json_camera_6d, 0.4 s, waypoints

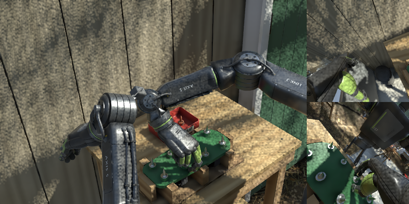R 92 176 1160, 7 81 58, 83 28 -49, 31, tips 15 23 124, 24 69 125, 6 70 125, -10 40 62, -21 39 57. L -140 138 950, 6 81 59, 85 27 -46, 96, tips 15 12 123, 21 -106 124, 4 -106 125, -13 -107 122, -28 -104 102. Base. Camera 918, -6 -81 -59
{"right": {"position": [0.092, 0.176, 1.160], "rotation": [0.555, -0.511, 0.656, 0.829, 0.276, -0.486], "gripper": 0.031, "thumb": [0.015, 0.023, 0.124], "index": [0.024, 0.069, 0.125], "middle": [0.006, 0.070, 0.125], "ring": [-0.010, 0.040, 0.062], "little": [-0.021, 0.039, 0.057]}, "left": {"position": [-0.140, 0.138, 0.950], "rotation": [0.526, -0.523, 0.671, 0.848, 0.269, -0.456], "gripper": 0.096, "thumb": [0.015, 0.012, 0.123], "index": [0.021, -0.106, 0.124], "middle": [0.004, -0.106, 0.125], "ring": [-0.013, -0.107, 0.122], "little": [-0.028, -0.104, 0.102]}, "base": [0.000, 0.000, 0.000]}

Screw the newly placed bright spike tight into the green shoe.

{"right": {"position": [0.093, 0.174, 1.161], "rotation": [-0.254, -0.550, 0.795, 0.964, -0.206, 0.166], "gripper": 0.032, "thumb": [0.015, 0.023, 0.124], "index": [0.024, 0.070, 0.126], "middle": [0.006, 0.070, 0.125], "ring": [-0.010, 0.040, 0.065], "little": [-0.021, 0.039, 0.060]}, "left": {"position": [-0.140, 0.138, 0.950], "rotation": [0.526, -0.524, 0.670, 0.848, 0.270, -0.455], "gripper": 0.096, "thumb": [0.015, 0.012, 0.123], "index": [0.021, -0.106, 0.124], "middle": [0.004, -0.106, 0.125], "ring": [-0.013, -0.107, 0.122], "little": [-0.028, -0.104, 0.102]}, "base": [0.000, 0.000, 0.000]}
